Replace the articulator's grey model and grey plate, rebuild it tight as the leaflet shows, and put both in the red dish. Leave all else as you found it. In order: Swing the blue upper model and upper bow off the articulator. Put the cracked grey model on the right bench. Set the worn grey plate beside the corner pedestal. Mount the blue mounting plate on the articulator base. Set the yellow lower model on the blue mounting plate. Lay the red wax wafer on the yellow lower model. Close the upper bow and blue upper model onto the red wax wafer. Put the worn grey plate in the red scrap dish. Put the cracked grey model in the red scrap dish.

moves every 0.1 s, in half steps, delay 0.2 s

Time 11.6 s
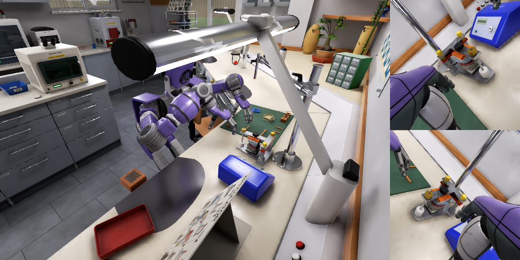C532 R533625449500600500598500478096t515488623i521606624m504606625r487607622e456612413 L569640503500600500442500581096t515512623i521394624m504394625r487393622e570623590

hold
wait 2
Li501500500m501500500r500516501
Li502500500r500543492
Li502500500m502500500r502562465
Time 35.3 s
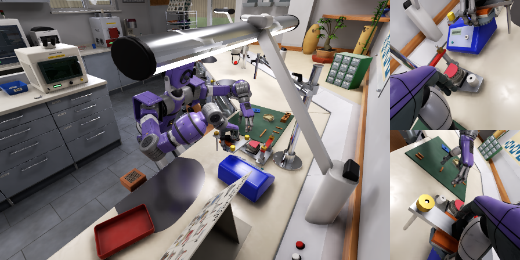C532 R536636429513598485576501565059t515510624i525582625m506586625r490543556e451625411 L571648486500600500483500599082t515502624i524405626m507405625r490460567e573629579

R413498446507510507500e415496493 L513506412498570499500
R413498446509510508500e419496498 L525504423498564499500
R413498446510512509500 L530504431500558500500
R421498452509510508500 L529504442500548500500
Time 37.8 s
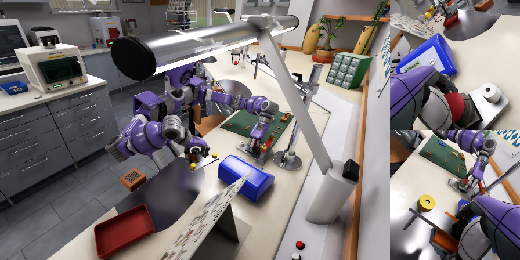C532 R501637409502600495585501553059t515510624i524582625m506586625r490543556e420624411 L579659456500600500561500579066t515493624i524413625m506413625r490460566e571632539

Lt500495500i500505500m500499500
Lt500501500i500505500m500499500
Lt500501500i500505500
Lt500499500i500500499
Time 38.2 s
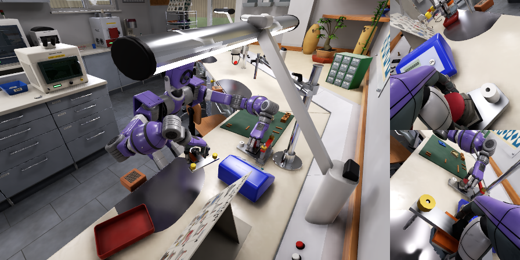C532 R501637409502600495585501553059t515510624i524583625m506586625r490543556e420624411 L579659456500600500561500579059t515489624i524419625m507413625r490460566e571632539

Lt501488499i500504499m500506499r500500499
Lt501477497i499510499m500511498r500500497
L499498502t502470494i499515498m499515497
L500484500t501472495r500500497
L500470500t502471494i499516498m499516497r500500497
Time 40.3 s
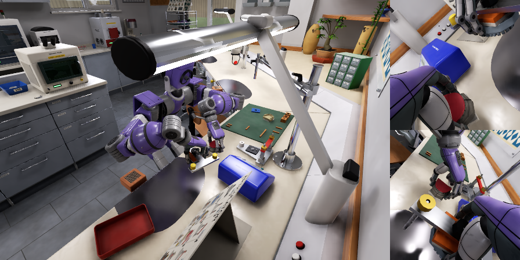C532 R501637409502600495585501553059t515510624i524583625m506586625r490543556e420624411 L522655446500600501446500584054t515487624i524422625m506416625r490457556e562621519

L500536500
L502526501498500499500
L500518500
L499512502500500500500
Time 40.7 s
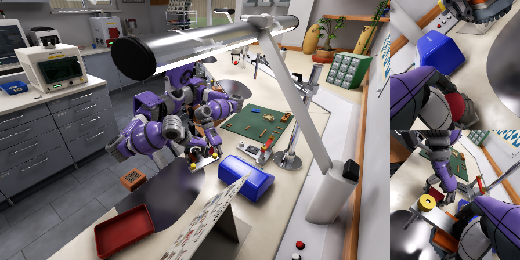C532 R501637409502600495585501553059t515510624i524583625m506586625r490543556e420624411 L522663445501600500444500583054t515487624i524422625m506416625r490457556e562625518

L500506500
hold
hold
hold
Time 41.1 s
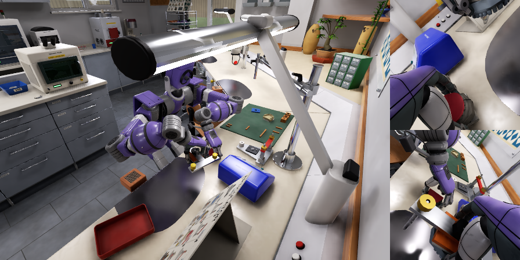C532 R501637409502600495585501553059t515510624i524583625m506586625r490543556e420624411 L522664445500600500444500583054t515487624i524422625m506416625r490457556e562626518

L500500500t500484498i499507499m500507499
L500496500t500499500i500500501m500501500
L500494500t500501500i500499500m500499500
L500490500t500501500i500499500m500499500
L499480502t500501500i500498500m500498500
L499468502t500502500i500497500m500497500
L502454501t500503500i500496500r500500501
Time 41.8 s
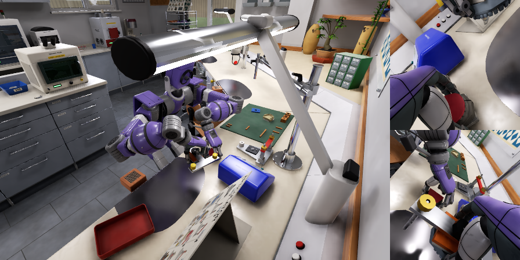C532 R501637409502600495585501553059t515510624i524583625m506586625r490543556e420624411 L522663445500600500444500583058t515489624i524420626m506414625r490457556e562625518

L508450503500504500500t500502500m499500500r500502505
L524466514500516500500m500502500r500503506
L546484524500532500500t500499500m500504500r500502507e539496567
L575496536500548500500r500501505
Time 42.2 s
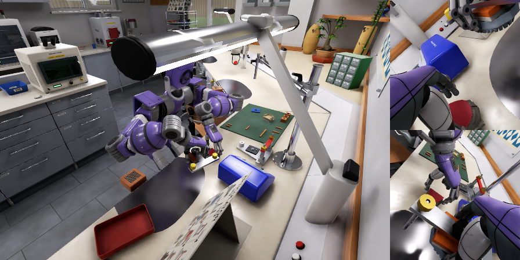C532 R501637409502600495585501553059t515510624i524583625m506586625r490543556e420624411 L523654446501600500446500584063t515492624i524416626m506412625r490458559e563621520

L592500543500562500500r500500504
L608502544502570501500
L614500538501574503500
L619498524499576502500
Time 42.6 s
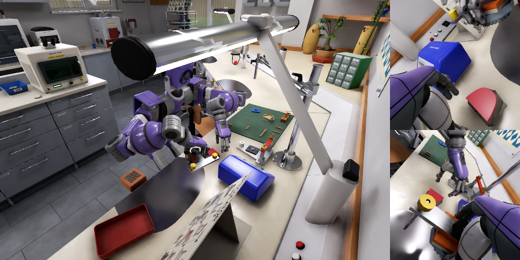C532 R501637409502600495585501553059t515510624i524583625m506586625r490543556e420624411 L539653453501600500480500598061t515491624i524416626m506415625r490460565e573624542

L618500512500574500500
L610500502500568500500
L598502498500562500500
L579514498498550499500
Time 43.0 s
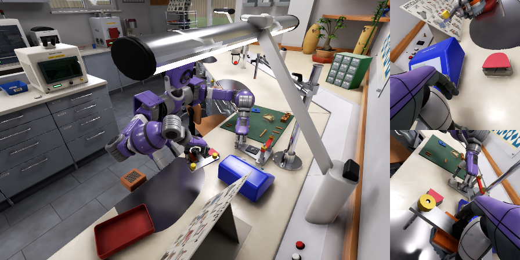C532 R501637409502600495585501553059t515510624i524583625m506586625r490543556e420624411 L566653457500600500537500593061t515491624i524416626m506416625r490460566e574627548

L559524499498536499500
L532530500499520497500
L512528501
L500518500
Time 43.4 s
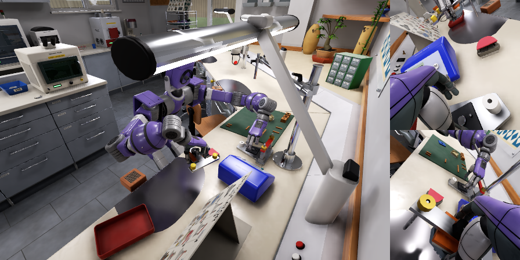C532 R501637409502600495585501553059t515510624i524583625m506586625r490543556e420624411 L578656456499600500560501580060t515491624i524416626m506416625r490460566e572628540

hold
hold
hold
L500508500
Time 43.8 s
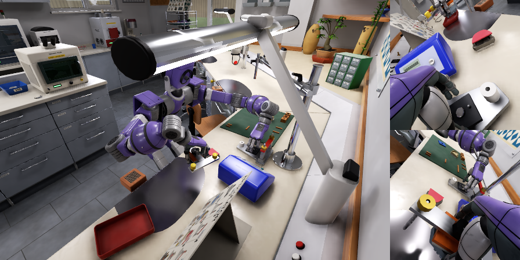C532 R501637409502600495585501553059t515510624i524583625m506586625r490543556e420624411 L579660456500600500562500579060t515491624i524416626m506416625r490460566e572629540

L500516500
L500518500
L500516500
hold
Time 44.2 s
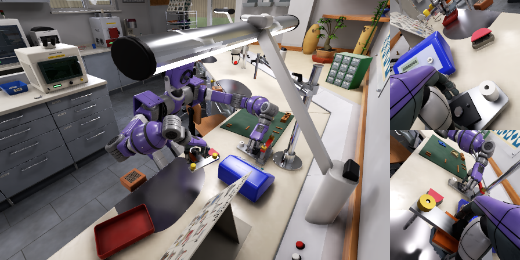C532 R501637409502600495585501553059t515510624i524583625m506586625r490543556e420624411 L579662456500600500562500579060t515491624i524416626m506416625r490460566e572630540

hold
L502502501502500501500
hold
hold
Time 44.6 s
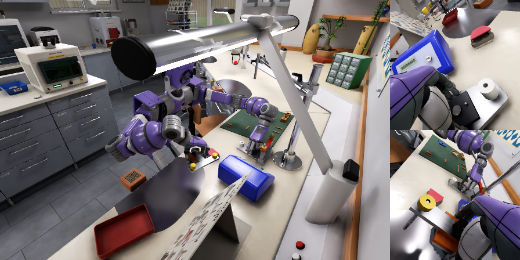C532 R501637409502600495585501553059t515510624i524583625m506586625r490543556e420624411 L579663456500600500562500579061t515491624i524416626m506415625r490460566e571631540

Lt500498500i500502500m500503500
Lt500495500i500504500m500505500
Li500504500
Ri496479497m502482498 Lt500496500i500505500m500505500
Lt500501500i500505500m500500501
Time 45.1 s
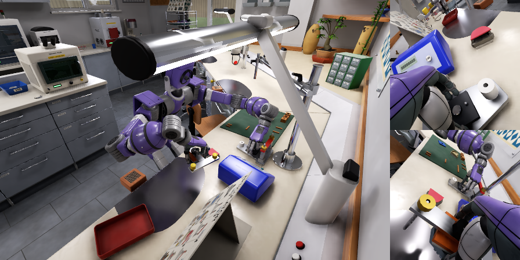C532 R501637409502600495585501553059t515510624i524583625m506586625r490543556e420624411 L579663456500600500562500579055t515488625i524418626m506419625r490460566e571631540

Li500505500
Lt500496500i499501500m500501500
Lt500491499i499501499m500503499r500500497
hold
Li500504499m500504499r500500497
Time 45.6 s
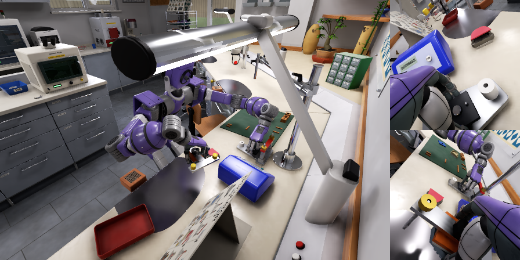C532 R501637409502600495585501553059t515510624i524583626m506586626r490543556e420624411 L579663456500600500562500579054t515489625i524420626m506419625r490460566e571631540

L499492502i500505500m500505500r500500497
L500480500
L500470500t501493500r500500497e503478499
L498468499
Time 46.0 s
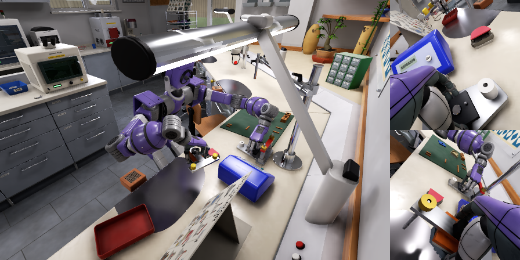C532 R501637409502600495585501553059t515510624i523583626m506586626r490543556e420624411 L579662456500600500562500579052t515487624i524420625m506420625r490460561e571630540

L496462502
L488458504t500492499i500503500m500503499r500499498
L467470509
L445486514
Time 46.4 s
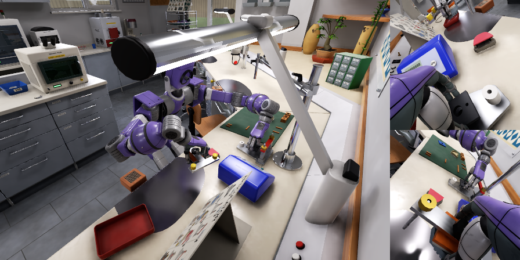C532 R501637409502600495585501553059t515510624i523583626m506586626r490543556e420624411 L578655456500600500562500579052t515488624i524420625m506420626r490460559e572626540

L422498520m500504499r500499499
L401500525
L391500530e506508541
L391500530e505502532
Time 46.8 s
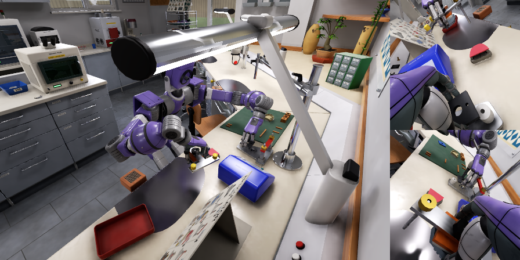C532 R501637409502600495585501553059t515510624i523583626m506586626r490543556e420624411 L565652460501600500561500579052t515487624i524420626m506420625r490458557e574628546

L397504527e503504521
L413512521e501510513
L441528516
L464544510
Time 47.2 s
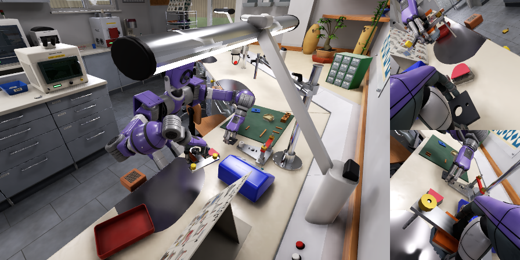C532 R501637409502600495585501553059t515510624i523583626m506586626r490543556e420624411 L544653466501600500561500579052t515487624i524420626m506420625r490458557e574629551

L485550504
L494544501
L500534500
L500522500
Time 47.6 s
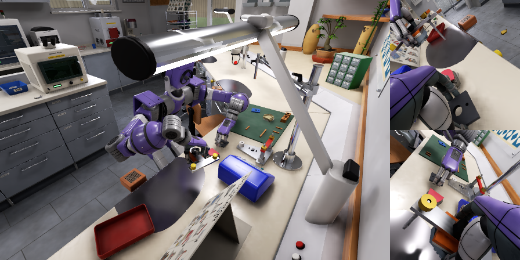C532 R501637409502600495585501553059t515510624i523583626m506586626r490543556e420624411 L537662468500600500561500579052t515487624i524420626m506420625r490458557e574634553

L502516501
L502512501
L500508500
hold
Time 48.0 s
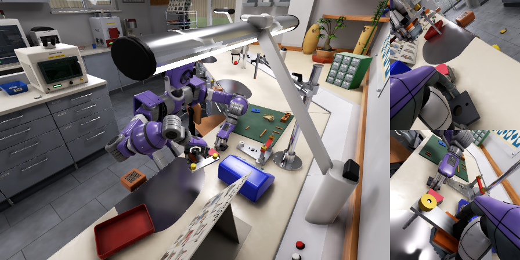C532 R501637409502600495585501553059t515510624i523583626m506586626r490543556e420624411 L537666468500600500562500579052t515487624i524420626m506420625r490458557e573636554

hold
L500498500t501494500i500502500m500503500
L500496500t500498500i500501500m500501500
L500494500t500501500i500499500m500499500
L499490502t500501500i500499500m500499500
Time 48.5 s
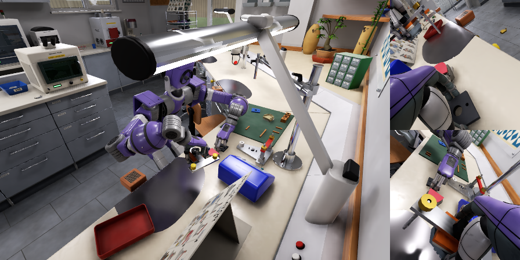C532 R501637409502600495585501553059t515510624i523583626m506586626r490543556e420624411 L537666467500600500562500579053t515488624i524420626m506420625r490458557e573636554

L499478502t500502500i500498500m500498500
L503470507500498500500t500502500i500497500m500497500
L513470523500488500500i500497500r500501503
L525476546500476500500r500501505e506482559
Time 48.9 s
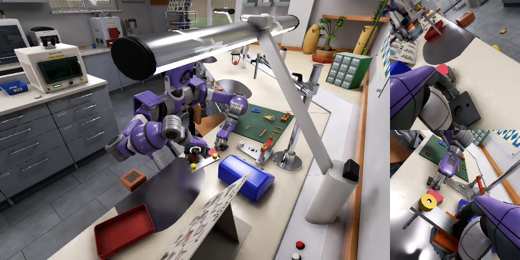C532 R501637409502600495585501553059t515510624i523583626m506586626r490543556e420624411 L537663468500600500561500579056t515489624i524418626m506418625r490458557e574634554

L539476575500464500500m500499500r500501506e503476599
L551474597500452500500r500501505
L558474611500444500500r500501504
L558474614500442500500
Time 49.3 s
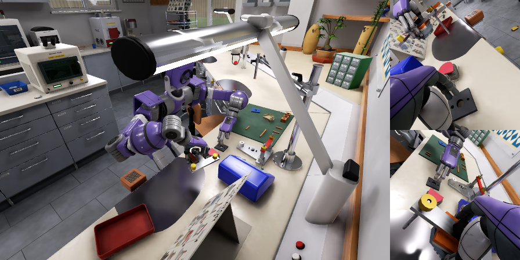C532 R501637409502600495585501553059t515510624i523583626m506586626r490543556e419624411 L544658479500600500544500590060t515491624i524416626m506416625r490459563e574630572

L560476618502444501500
L562480619502446501500
L563486617503448499500
L564492616503450499500
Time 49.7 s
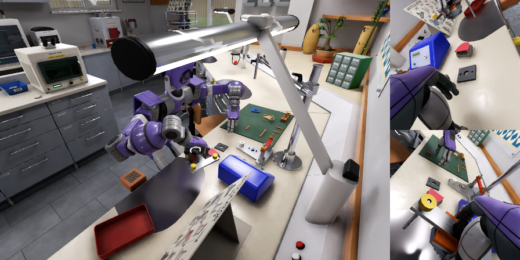C532 R501637409502600495585501553059t515510624i523583626m506586626r490543556e419624411 L556653503500600499505501600060t515491624i524416626m506416625r490460566e565624602

L564498616502456501500
L566502617500458500500e403468587
L568506618500460500500e404474570
L567508615501464498500
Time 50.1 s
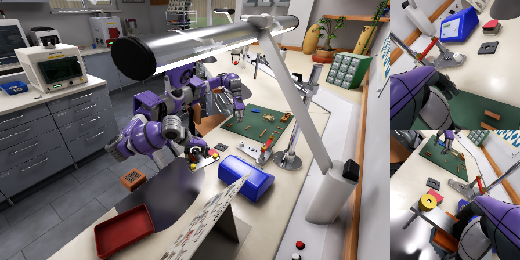C532 R501637409502600495585501553059t515510624i523583626m506586626r490543556e419624411 L570651527500600500471500596060t515491624i524416626m506416625r490460566e546616624

L570512615503474499500
L573512610
L580514602500510500500
L585518596500532500500
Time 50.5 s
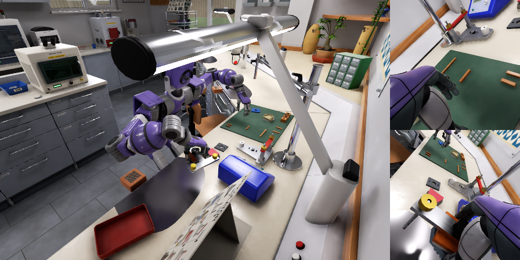C532 R501637409502600495585501553059t515510624i523583626m506586626r490543556e420624411 L585653551500600500450500587060t515491624i524416626m506416625r490460566e531612633

L580520578501554498500
L572518558501568498500
L565514544501572498500
L554514534501566498500
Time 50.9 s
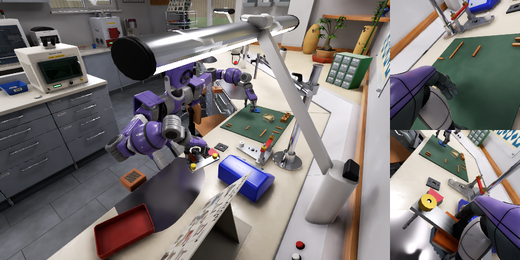C532 R501637409502600495585501553059t515510624i523583626m506586626r490543556e420624411 L602657569500600500475500597060t515491624i524416626m506416625r490460566e538616629

L543512526501554498500
L534510521503542499500
L523510516503530499500
L515510510503520499500
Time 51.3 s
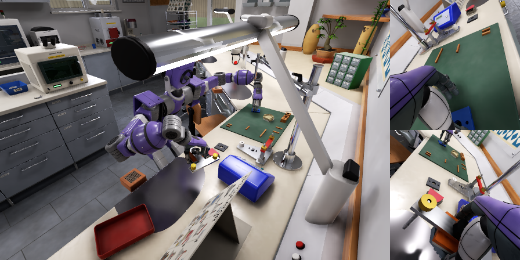C532 R501637409502600495585501553059t515510624i523583626m506586626r490543556e420624411 L613660576500600499518501598060t515491624i524416626m506416625r490460566e553620618

L507506504
hold
hold
hold
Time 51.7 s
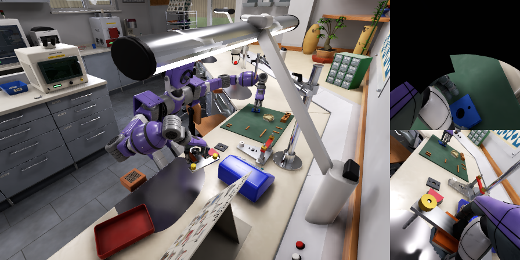C532 R501637409502600495585501553059t515510624i523583626m506586626r490543556e420624411 L616661577500600500530500595060t515491624i524416626m506416625r490460566e556621614

L502500501
Le502494501
hold
hold
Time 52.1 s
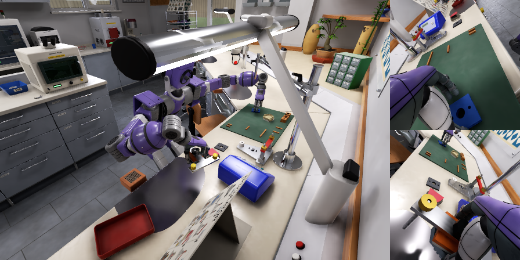C532 R501637409502600495585501553059t515510624i523583626m506586626r490543556e420624411 L616661577500600500530500595060t515491624i524416626m506416625r490460566e556621614

hold
hold
Le501498503
hold
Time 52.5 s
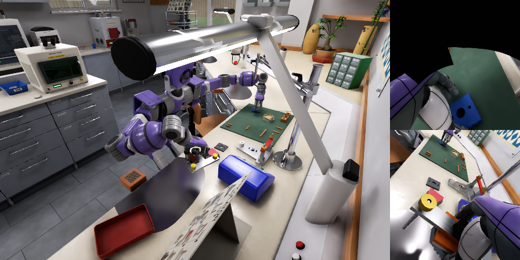C532 R501637409502600495585501553059t515510624i523583626m506586626r490543556e419624412 L616661577500600500530500595060t515491624i524416626m506416625r490460566e556620614

Le501498503
hold
L500500500e501498503
hold
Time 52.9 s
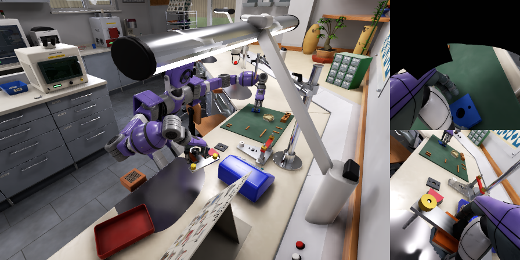C532 R501637409502600495585501553059t515510624i523583626m506586626r490543556e419624412 L616661577500600500530500595060t515491624i524416626m506416625r490460566e556620614

Le501498503
hold
hold
hold
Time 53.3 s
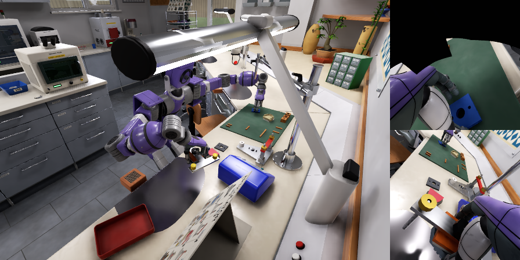C532 R501637409502600495585501553059t515510624i523583626m506586626r490543556e419624412 L616661577500600500530500595060t515491624i524416626m506416625r490460566e556620614

L500508500
L500516500
Rm501481497 L500520500
L500516500
L500510500
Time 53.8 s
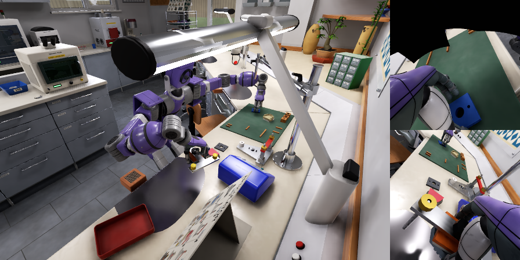C532 R501637409502600495585501553059t515510624i523583626m506586626r490543556e419624412 L616663577500600500530500595060t515491624i524416626m506416625r490460566e556620614

hold
Li499499500
hold
Lt500497500i499503500m500502500
Lt500494500i500505500m500505500
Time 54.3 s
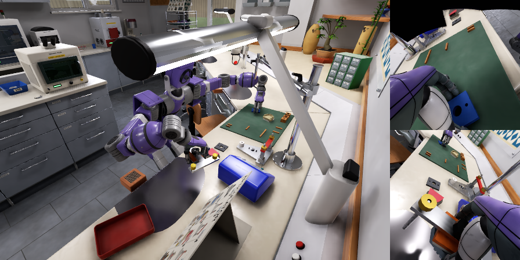C532 R501637409502600495585501553059t515510624i523583626m506586626r490543556e419624412 L616665577500600500530500595060t515491624i524416626m506416625r490460566e556620614

hold
Lt500495500i500505500m500505500
Lt500501500i500505500m500499500
Lt500500501i500500499m499500500
Lt500495500i500502500m500502500
L501500503t500491500m500504500r500500497
L499486502i500503500
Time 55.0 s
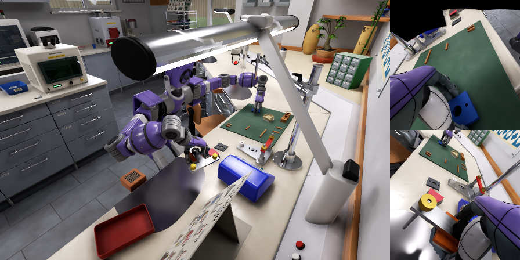C532 R501637409502600495585501553059t515510624i523583626m506586626r490543556e419624412 L616665577500600500530500595055t515488625i524419625m506419625r490460566e556620614

L497472501t501493499i500504499m500505499r500500497
L481468499494492501500r500500497
L460472499490480501500
L428478495484466502500i499503500r500500497
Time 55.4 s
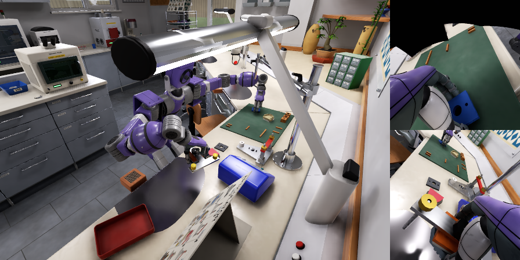C532 R501637409502600495585501553059t515510624i523583626m506586626r490543556e419624412 L615661577500600500529500596052t515487625i524420625m506419625r490460562e555620616

L403482483480454501500
L395484451483452503500e380488574
L402484420489456505500r500499499e408492547
L418484392495464504500e452492521
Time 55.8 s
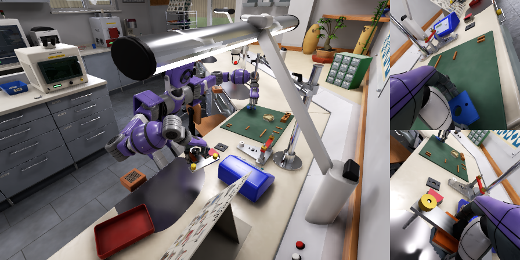C532 R501637409502600495585501553059t515510624i523583626m506586626r490543556e419624412 L600657575501599490503510599052t515487624i523420625m506420625r490460559e534617632

L432486382501470503500e487488505
L445488378505476503500t500492499r500499499e528488487
L449486376508478503500e557496473
L449486372508478503500
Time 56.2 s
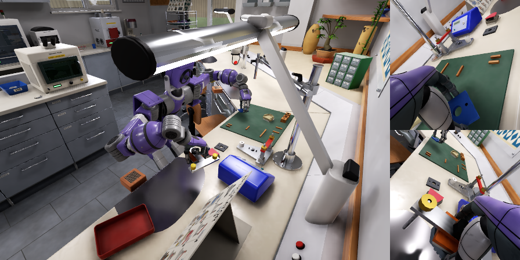C532 R501637409502600495585501553059t515510624i523583626m506586626r490543556e419624412 L584654553502599489478511597052t515487624i523420625m506420625r490459558e530615634

L449488372508480503500
L456490369506488502500
L467492369506498502500
L482494370504514501500
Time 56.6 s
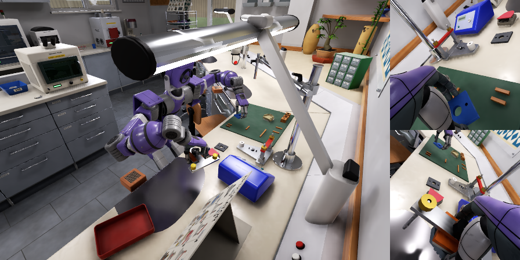C532 R501637409502600495585501553059t515510624i523583626m506586626r490543556e419624412 L572651523501600497464503593052t515487624i523420625m506420625r490458558e550617620

L491496366504530501500
L506502366502546501500e572520361
L516506369500560500500
L525508377498570499500
